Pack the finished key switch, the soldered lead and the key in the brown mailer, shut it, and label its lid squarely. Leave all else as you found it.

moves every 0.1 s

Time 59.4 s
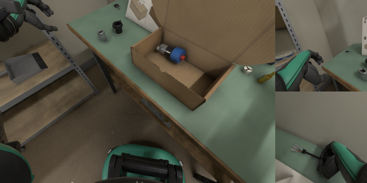C562 R589580378471591531569498572000t517535607i519554608m507543574r490540566l479539560e604538261 L416550353520576561527556422040t515480624i523426625m506426625r490460566l479461560e394583241 E509543

Rt500499499i500499499
R500501500t501501498i501498498m500500499r500500498l500500498
Rt501503497i501496497m500500497r500500497
R500501500i501497498l500500497
R500501499t500504499i500496499m500500497r500500497
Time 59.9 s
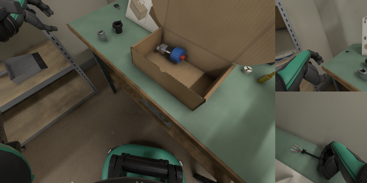C562 R589580378471591531569498572000t518536605i519553607m507544572r491540564l479539557e604538261 L416550353520576561527556422040t515480624i523426625m506426625r490460566l479461560e394583241 E509543

R500502499t500504499m500500497r500500497l501500497
Rm500500497
Ri501496498m500500497r499500497l501501498
Rm500500497l500500498
R500502500m500500497r500500497l500500498
hold
Rm500500497r500501498l500501498
hold
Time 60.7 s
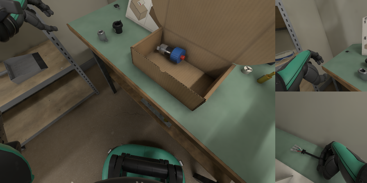C562 R589580378471591531569498572000t518536606i519553608m507544565r491540558l479540553e604538261 L416550353520576561527556422040t515480624i523426625m506426625r490460566l479461560e395583242 E509543

hold
R500498500m500501499r500501499l500501499
R500493500
R500490500
R500488500t501505498r499501499
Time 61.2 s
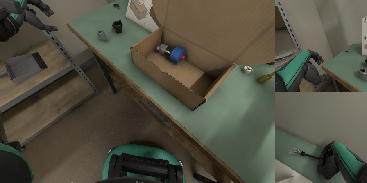C562 R589578378471591531569498572000t517536606i519553608m507545563r490542557l478542551e604537261 L416550353520576561527556421040t515480624i523426625m506426625r490460566l479461560e394583241 E509543

R500492499
hold
hold
hold
R500489500497501503500
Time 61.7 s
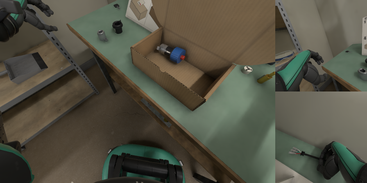C562 R589576378471591531569498572000t518536606i519553608m507545563r490542556l478542551e604537261 L416550353520576561527556422040t515480624i523426625m506426625r490460566l479461560e394583241 E509543

R499479499495502506500
R498473498494501507500
R498475497494501506500
R498474497494501505500
R498474497495501504500
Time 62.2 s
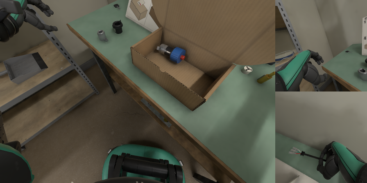C562 R588565377462590523570512570000t518536606i519553608m507545563r490542556l478542551e602532264 L416550353520576561527556422040t515480624i523426625m506426625r490460566l479461560e394583241 E509543

R499474496496501502500
R499474495497501501500
R500470492499500498500e502484499
R502468487500500496500
R507472479502501495500
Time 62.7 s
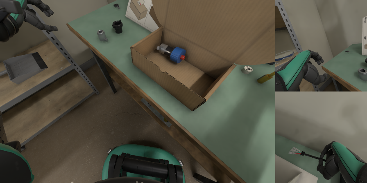C562 R588550373463591520571514569000t518536606i519553608m507545563r490542556l478542551e602525264 L416550353521576561527556421040t515480624i523426625m506426625r490460566l479461560e394583241 E509543

R513479472503502495500
R518487467504501496500
R519492466504501498500
R517497469504501499500
R514499475504501499500
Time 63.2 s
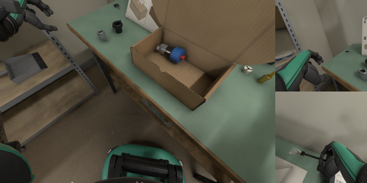C562 R596544358469591527574505567000t518536606i519553608m507545563r490542556l478542551e614526249 L416550353521576561527556422040t515480624i523426625m506426625r490460566l479461560e394583242 E509543

R508500485502500500500
R503500494
hold
Rt501504499i501495497r500501500
R500499500 L500499500
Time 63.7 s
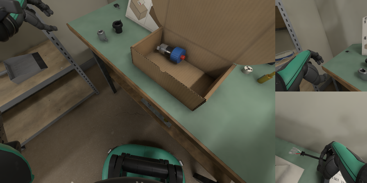C562 R598544354469591529574503567000t518536606i519553608m507545563r490542556l478542551e616526244 L416550353520576561527556421040t515480624i523426625m506426625r490460566l479461560e394583241 E509543

R500494499e499498500 L500494499e502497500
R500486498501500500500e497496500 L500487498501500500500e504491499
R500478498e495491500 L500479498e505483498
R500474498e493488501 L500474498e505477499
R500470499e491485503 L500470499e504474501
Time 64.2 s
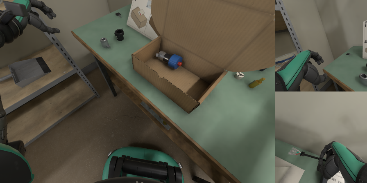C560 R599543357469590530574503567000t518536606i520553608m507545563r490543556l478542551e615531248 L416550356521576562527557422040t515480624i523426625m506426625r490460566l479461560e396585245 E509543

R499472500e491484502 L500472500500500500500e504474500
R499477500e492482500 L500476500e504476498
R500479500e493482499 L500479500e505477497
R500479500e493482499 L500479500e504477497
R500479500e492482500 L500479500e504477497
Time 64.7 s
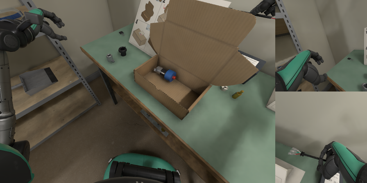C556 R600546364469590530574503567000t518536606i520553608m507545563r490543556l478542551e612537256 L417553364521575562527557422040t515480624i523426625m506426625r490460566l479461560e400588252 E509543

R500480500e493482499 L500480500e504477497
R500480500e492483499 L500480500e504477497
R500480500e492483500 L501480500e504477497
R500479500e491483501 L501479500e504477498
R500480501e491484501 L500479500e504477498
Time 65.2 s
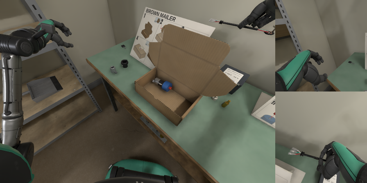C553 R601550370469590530574503567000t518536606i520553608m507545563r490543556l478542551e608542262 L419557370521576562527557422040t515480624i523426625m506426625r490460566l479461560e402590257 E509543

R500482501e490485502 L500481501e504477498
R499486501e490487501 L500485501499500500500e505479496
R500491500e490492501 L500491501e505484496
R500498500499500500500e492500502 L500497500e504492497
hold
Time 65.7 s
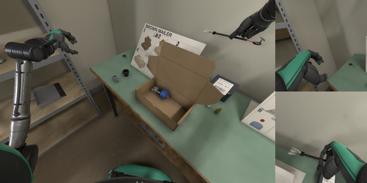C550 R602555375469591529574503567000t518536606i520553608m507545563r490543556l478542551e604549267 L419562375521576561526556421040t515480624i523426625m506426625r490460566l479461560e405592260 E509543

hold
hold
hold
L500498499 B500501499
B500505493
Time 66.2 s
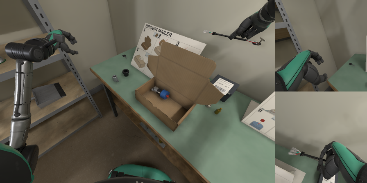C550 R602555374469591529574504567000t518536606i520553608m507545563r490543556l478542551e604549267 L419562375521576561526556421040t515480624i523426625m506426625r490460566l479461560e405592260 E509543

B500513481
B500522467
B501531455
B502539445
B502546435
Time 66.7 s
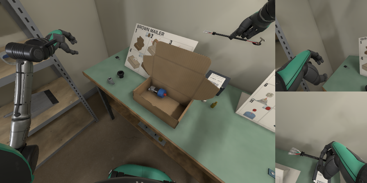C550 R602555374469591529574504567000t518536606i520553608m507545563r490543556l478542551e604549267 L419561375521576561526556422040t515480624i523426625m506426625r490460566l479461560e405592260 E509543

B503550427
R499499501 B503554422
B504556419
B503556418
B504555420
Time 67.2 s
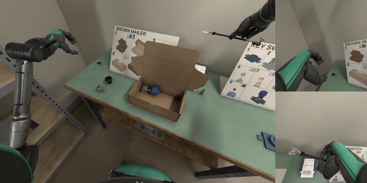C550 R602555375469591529574504567000t518536606i520553608m507545563r490543556l478542551e604549267 L420562375521576561527556422040t515480624i523426625m506426625r490460566l479461560e406592260 E509543

B503552425
B503548431
B502542439
B501535450
B500526462
